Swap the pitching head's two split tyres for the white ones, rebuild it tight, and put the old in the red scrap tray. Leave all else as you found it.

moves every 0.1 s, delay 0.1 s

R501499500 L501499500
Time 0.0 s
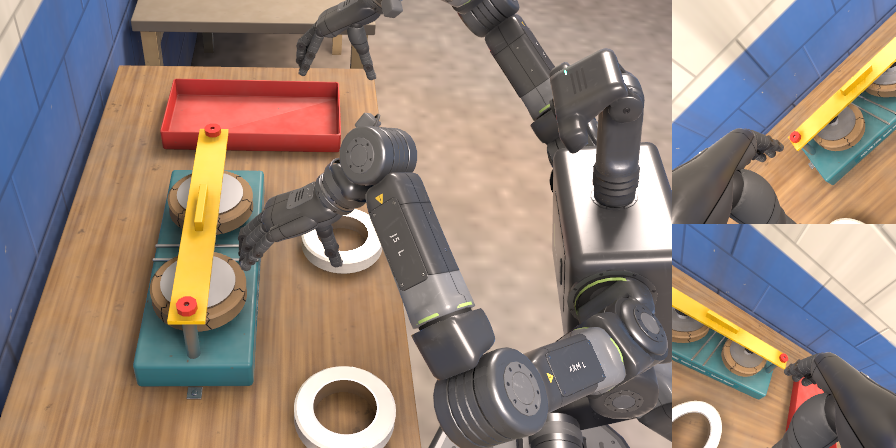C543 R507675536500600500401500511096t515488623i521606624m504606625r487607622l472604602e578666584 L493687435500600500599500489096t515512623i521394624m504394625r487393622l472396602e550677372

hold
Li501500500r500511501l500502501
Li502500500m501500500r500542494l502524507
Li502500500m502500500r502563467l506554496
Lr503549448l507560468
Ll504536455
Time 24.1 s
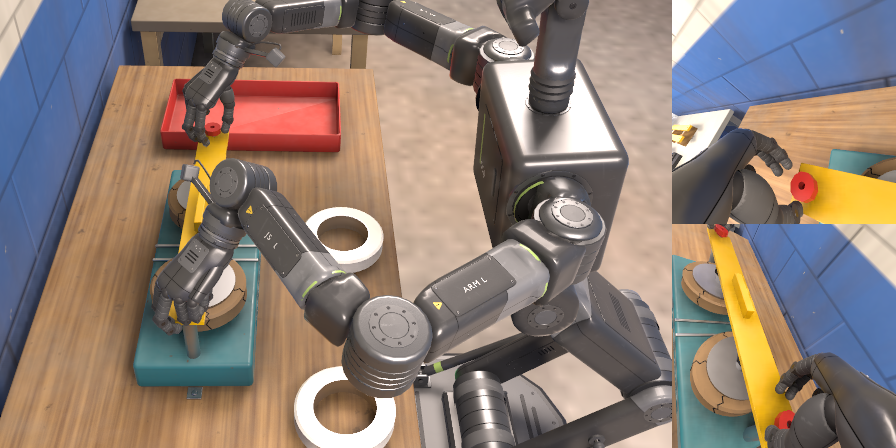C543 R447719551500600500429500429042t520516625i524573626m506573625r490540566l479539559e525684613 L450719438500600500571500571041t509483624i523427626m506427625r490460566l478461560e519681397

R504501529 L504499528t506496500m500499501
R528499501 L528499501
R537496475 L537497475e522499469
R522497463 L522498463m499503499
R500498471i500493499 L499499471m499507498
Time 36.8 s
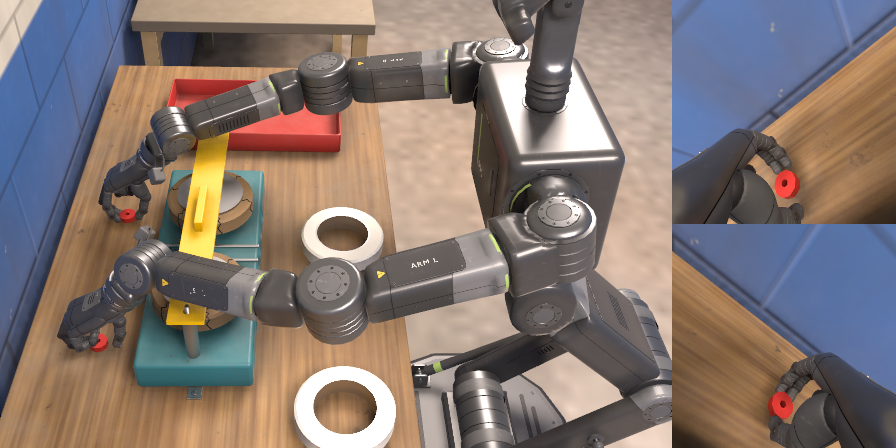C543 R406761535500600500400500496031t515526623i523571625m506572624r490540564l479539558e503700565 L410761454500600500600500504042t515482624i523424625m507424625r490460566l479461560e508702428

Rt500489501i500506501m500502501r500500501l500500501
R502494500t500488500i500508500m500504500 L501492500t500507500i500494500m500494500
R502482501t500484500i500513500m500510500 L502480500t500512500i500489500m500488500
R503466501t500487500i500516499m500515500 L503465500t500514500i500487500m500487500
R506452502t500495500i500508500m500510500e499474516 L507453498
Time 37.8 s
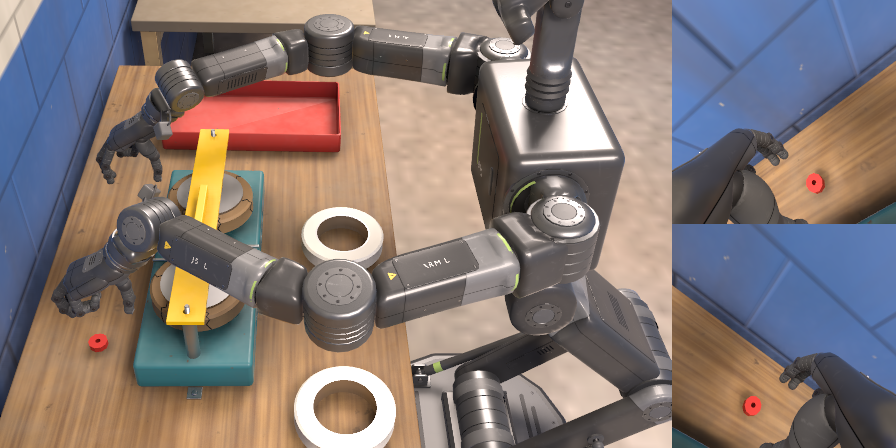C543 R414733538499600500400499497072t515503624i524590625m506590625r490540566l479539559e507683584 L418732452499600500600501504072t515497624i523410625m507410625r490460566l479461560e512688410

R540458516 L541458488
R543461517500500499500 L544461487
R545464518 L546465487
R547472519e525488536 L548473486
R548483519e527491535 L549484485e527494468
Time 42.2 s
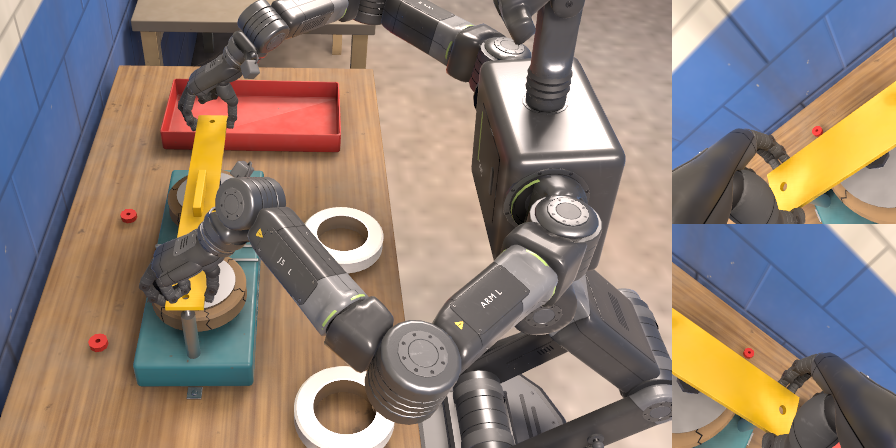C543 R449716552500600500400500497051t515513624i524579626m507579625r490542556l478542551e525677612 L453715441500600500600500503051t515486624i523420625m506420625r490457556l478458551e530683385

R474486499 L474486499
R461496498e480497477 L461497498e481496521
R455511497e477503473 L454511497e479501524
R456523498e478508472 L456522497
R461533498e481515474 L461532498
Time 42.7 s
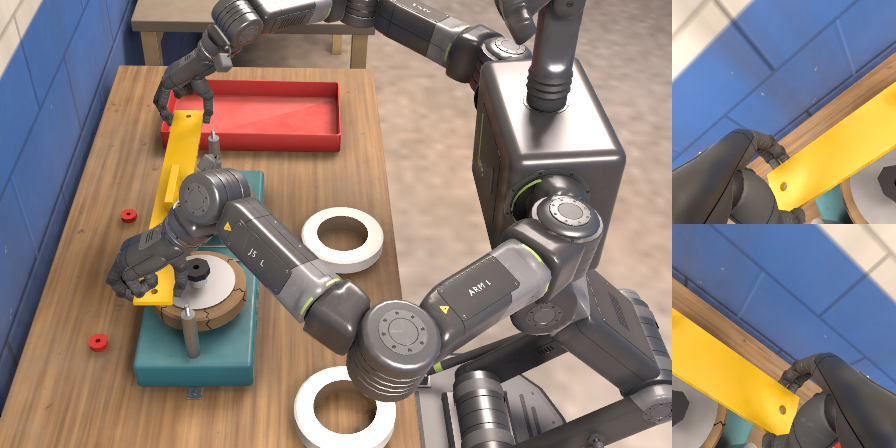C543 R433715551501600500400501497051t515513624i524579626m507579625r490542556l478542551e516677602 L437715440501600500600499503051t515486624i523420625m506420625r490457556l478458551e522682394

R465537499e484518475 L466536498
R468540499e484521473 L468540498
R469541499e484522470 L468541498
R469542498e484523465 L469542498
R471542499e485523462 L471542498
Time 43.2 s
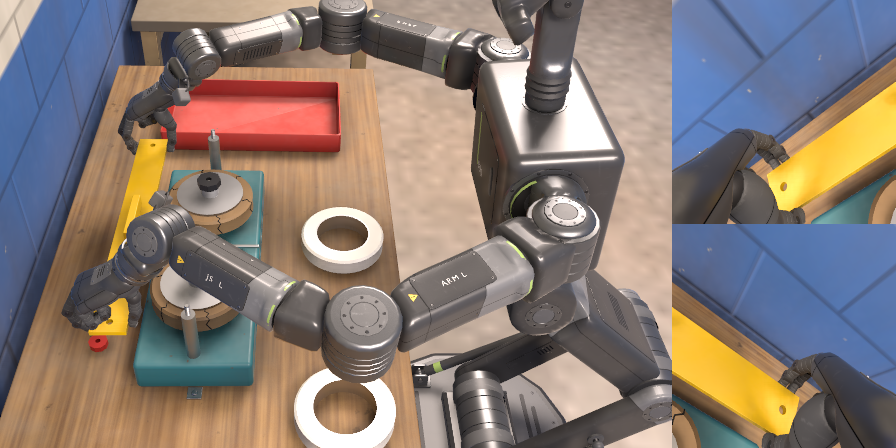C543 R415734551501600500400501497051t515513624i524579626m507579625r490542556l478542551e508686588 L419734439501600500600499503051t515486624i523420625m506420625r490457556l478458551e514690406

R477542499500500502500e488523465 L477541498
R484540500 L484540499
R491534500 L491534499
R497526501 L497527500
R501519500 L500519500
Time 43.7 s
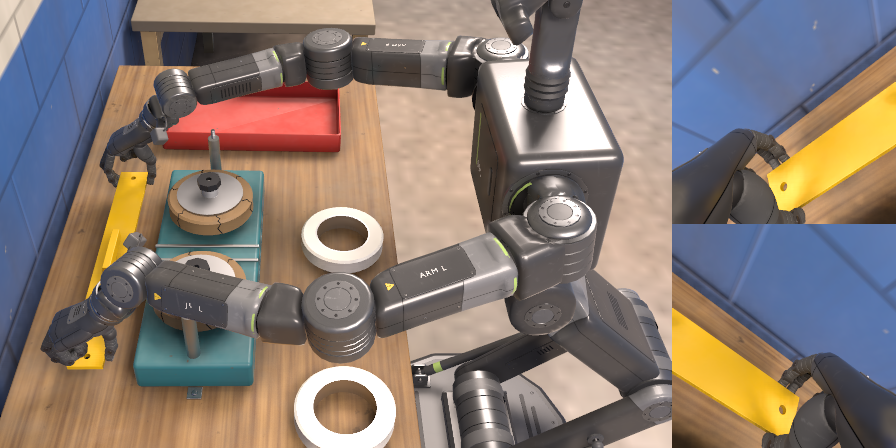C543 R406754550500600500400500497051t515513624i524579626m507579625r490542556l478542551e505696576 L409753439500600500600500503051t515486624i523420625m506420625r490457556l478458551e510698418

R502515500 L502514499
R502508501 L502507500
R502503501t500514498i500493499m499493498r500501500 L502503500t500487499i500507500m500507499
Rt500505500i500498500m500498500 Lt500496500i500502500m500502500
R502500501500501500500t500499500i500501500m500501500r500499500 Lt500501500i500499500m500499500
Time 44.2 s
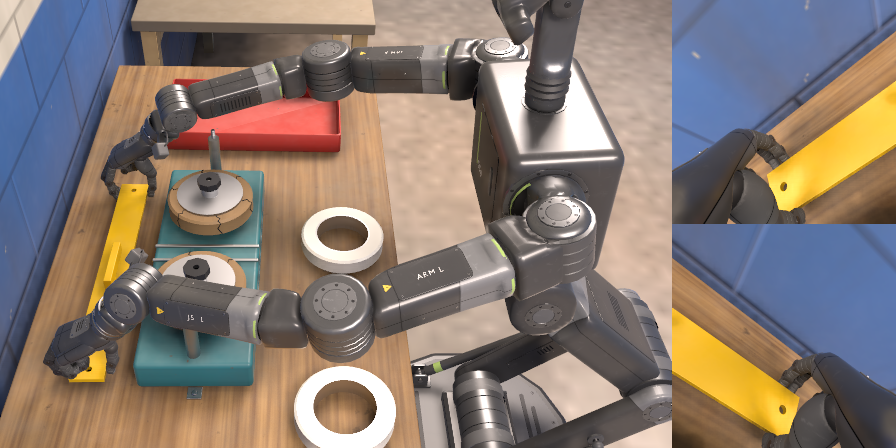C543 R406759550499600500400499497051t515513624i524579626m507579625r490543556l478542551e505698574 L409758439500600500600500503051t515486624i524420625m507420625r490457556l478458551e510701420

Rt500499500m500501500r500499500 Lt500501500i500499500m500499500
R502500500t500498500i500502500m500502500 Lt500501500i500498500m500498500
Rt500498500i500502500m500502500 Lt500502500i500498500m500498500
R502499499500499500500t500495500i500505500m500505500r500500501l500499501 Lt500506500i500495500m500495500r500501501l500501501
Rt500492500i500508500m500508500r500498503 Lt500509500i500493500m500493500r500501502
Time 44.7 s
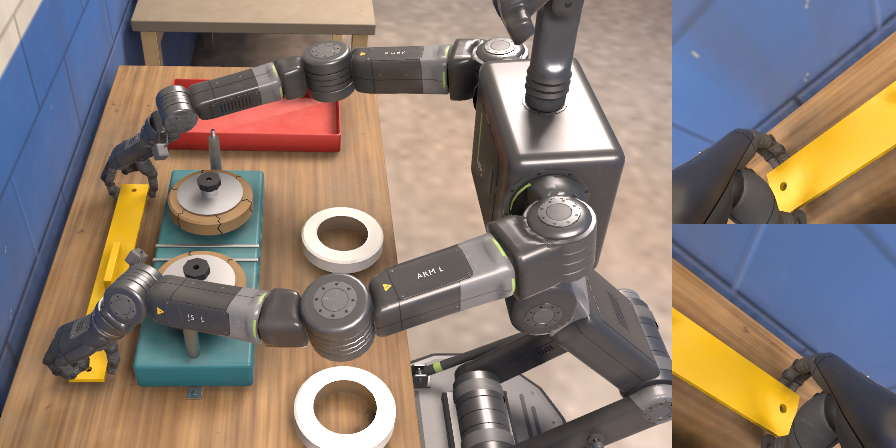C543 R406760550500600500400500497057t515510624i524582626m507583625r490542556l478542551e505699574 L409759439500600500600500503057t515489624i524417625m507417625r490457556l478458551e510701420

Rr500499506l501498505 Lt500507500m500494500r500502506l501502505
Rt500497500r500499504l501499504 Li500497500r500501504l501501503
Rr500500503l501498504 Lt500501500r500501507l501501505
Rr500500502l500499504 Lr500501505l500501504
R503497500r500500502l500500504 Lr500501503l500501504
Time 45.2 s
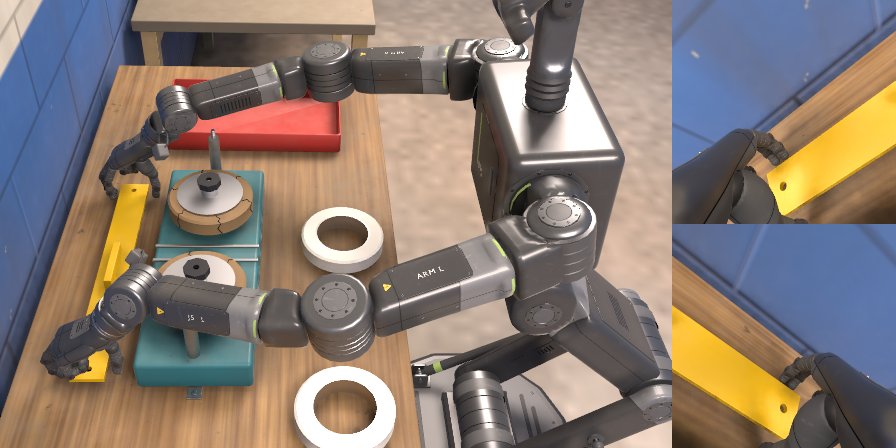C543 R406760550500600500400500497071t515503624i524590626m507590625r491540562l479539556e505699574 L409759439500600500600500503072t515497624i524410625m507410625r490459563l479460557e510701420

Rr500500502 Lr500500501
Rr500500502 Lr500500501
Rr500500502
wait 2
R502487499t500505500i500496500m499495500 L502487500t500495500i500505500m500505500
R502474499500501500500 L502474500
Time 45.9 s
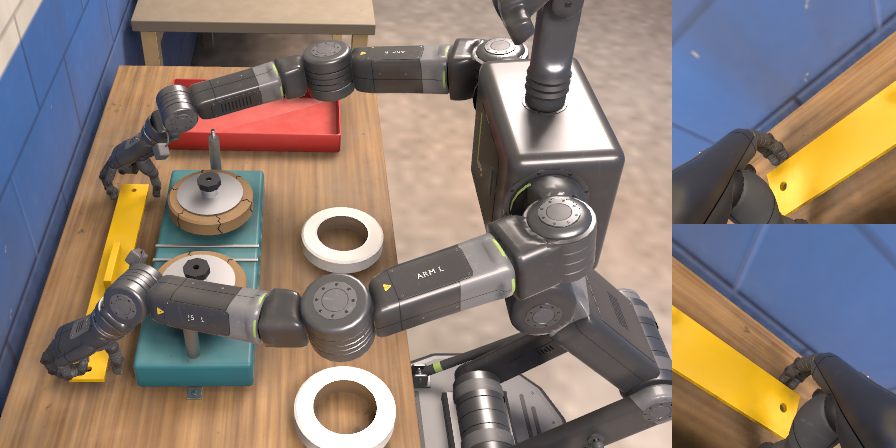C543 R406759550500600500400500497071t515504624i524590626m507590625r491540566l479539560e505698575 L409759439500600500600500503071t515497624i524410625m507410625r490460566l478461559e510700419

R504459498500504500500t500505500i500496500m500495500 L504459502500504501500t500495500i500505500m500505500
R509453496500508500500t500504500i500496500m500495500e500474511 L509453506500508500500t500495500i500505500m500505500
R517450491500511500500t500504500i500496500 L517451511500511500500
R525452487500512500500t500502500i500499500m500499500 L526454517500512500500t500497500i500502500m500502500e508481475
R533458482500512499500t500508499i499497499m500496499r500500499l500500499 L533461522500512500500t501491500i500504500m500504500r500500498l501499498e511484474
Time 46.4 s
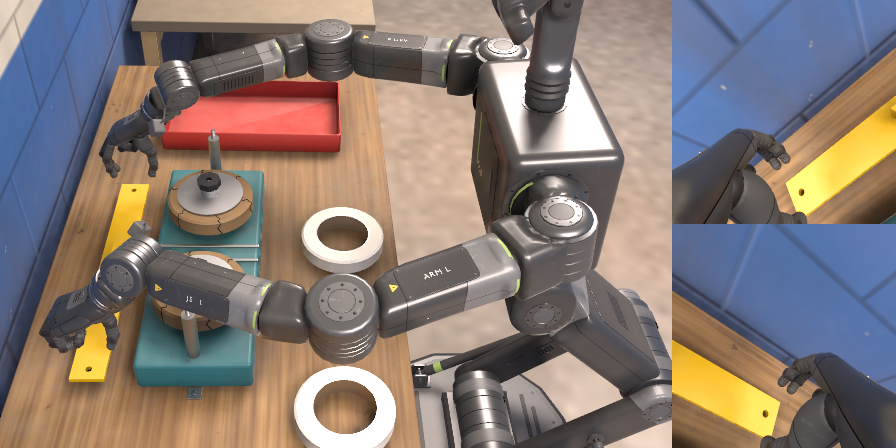C543 R410739548499600500400499508056t515511624i524583626m506582626r491540566l479539560e506686583 L413739442499600499600501492056t515489624i524418625m507418625r490460566l478461559e512692410

R537462479500511499500t500501500i500499500m500499500r499500500l501500500 L537465525500512500500t500499500i500501500m500501500r499500500l501500500e510485477
R541467477500511499500i500499500 L540470528500512499500i500499500r500500501
R543471476500512500500m500502500r500500501 L542473528500512499500m500498500r500500501
R545478474500512499500m500501500 L543477529500512499500i500499500
R547483473500512499500e500487497 L544480530501512499500
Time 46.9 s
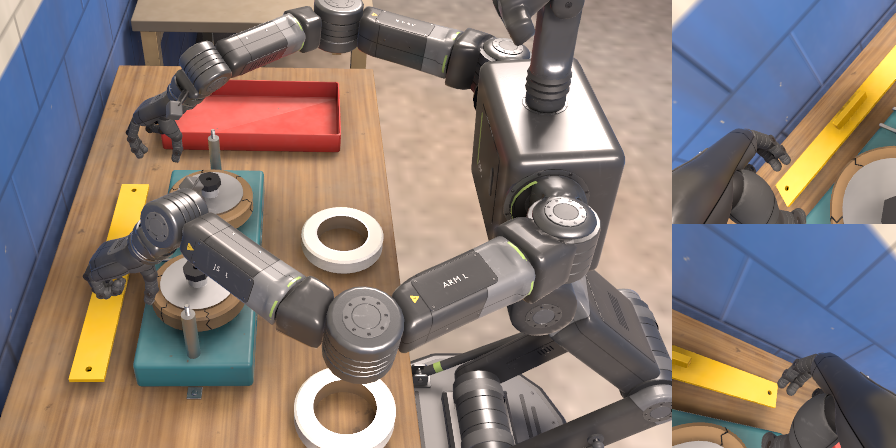C543 R428723537499600500404499528054t515513624i524581625m506581625r490540566l479539560e509677588 L432724454499600499596501473053t515488624i524419625m507419625r490460566l479461559e518686399

R546490474500511499500e499487494 L543487530501511499500
R542495476500509499500e498493493 L539493527500510499500
R534500480500508499500e497498492 L532499523500508499500
R525503485500506499500e496499490 L523502516500506499500
R514503492e498500495 L513502509
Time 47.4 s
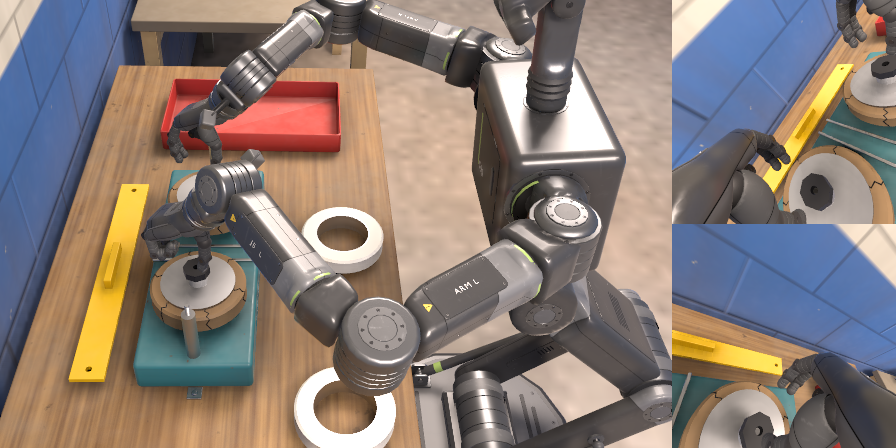C543 R447720526499600500410499543054t515512624i524581625m506581625r490540566l479539560e508674586 L450720466499600499590500457054t515488624i524419625m507418625r490460566l479461559e520686396

R506500497500501499500 L506500504500502500500
R502499500
hold
R501499500
hold
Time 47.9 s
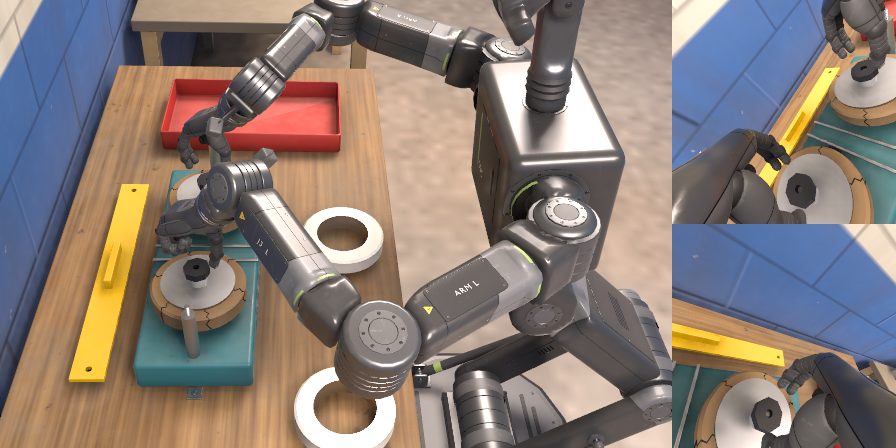C543 R450720525500600500411500545054t515512624i524581625m506581625r490540566l479539560e508674585 L452720468500600499589500455054t515488624i524419625m507418625r490460566l479461559e521686395

hold
R500500501
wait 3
R502508500 L501508500501500500500
R502517500 L500518500
R502523500 L500523500
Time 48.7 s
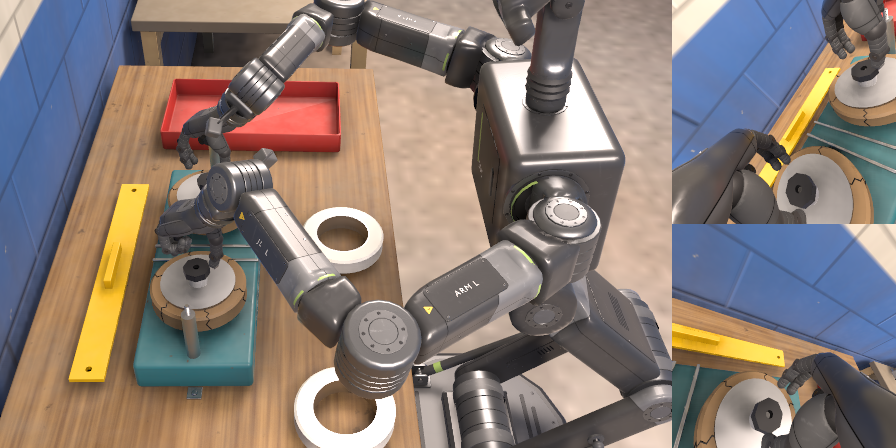C543 R450723525500600500411500545054t515512624i524581625m506581625r490540566l479539560e507676585 L452722468500600500589500455054t515488624i524419625m507418625r490460566l479461559e521688395

R502519500t500503500i500497500m500497500 L500519501t500497500i500503500m500503500
R502511501500501500500t500505500i500495500m500495500 L501512501t500495500i500505500m500505500
Ri500495500m500495500 Lt500495500i500505500m500505500
Rt500504500i500495500m500495500 Lt500496500i500505500m500505500
Rt500504500i500495500m500495500 Lt500496500i500505500m500505500
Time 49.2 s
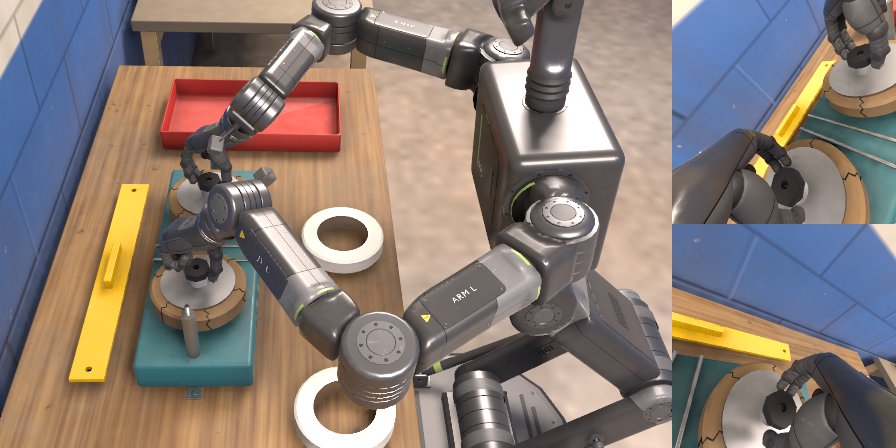C543 R450729525500600500411500546044t515517624i524576625m506576625r490540566l479539560e507678585 L452729468500600500589500455044t515483624i524424625m507424625r490460566l479461559e521691395

Rt500504500i500495500m500495500 Lt500496500i500505500m500505500
Rt499504500i500499500m501500500 Lt500496500i500505500m500505500
Rt499504500m500501500 Lt500499500i500501500m500501500
R501499499500496500500t501512498i499493499m500493498r500500499l500500499 L502498500500497500500t501486497i499506499m499506498r500500499l500500499
R501499500500482500500t502525493i498485497m499485495r500500497l500500497 L502499500500482500500t502472492i498513496m499512495r500500497l500500497
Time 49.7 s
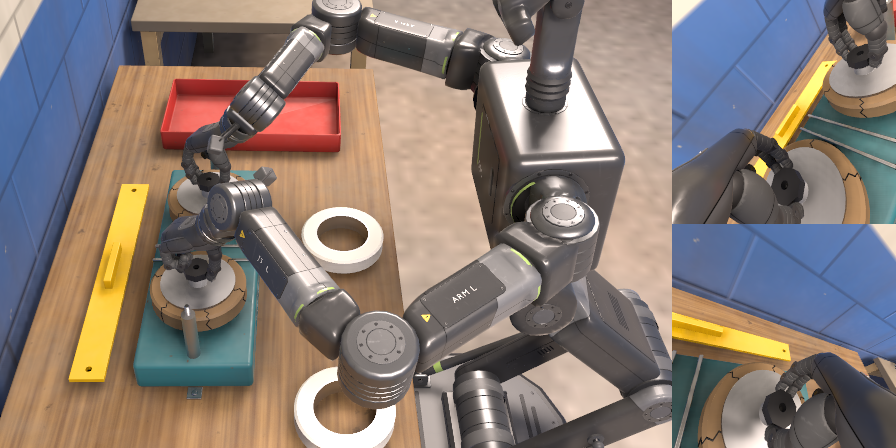C543 R450729525500600500410500544037t515522625i524573626m506574625r490540566l479539559e507678585 L452729468500600500590500456036t515479624i524428626m506428626r490460566l479461559e521691395

R501499500500466500500t504535487i498480494m499480493e512500527 L501499500500466500500t504464487i498519494m499518493e491494512
R501499500499456500500t502534487m500482493r500500497l501500497 L501498500500455500500t505466488r500500497l501499497
R501498499499453500500t498534487i499480494m501484494r500500497 L500498498500453500500t510467488i497516496m499519493r500500497
R502498497499452501500t494533487r500500497l500500498 L500498498500452500500t512467488r500500497l501499498
R502498497500452501500m500485495r500500497l500500498e513506521 L501498498500452500500r500500497l500500498e480496536
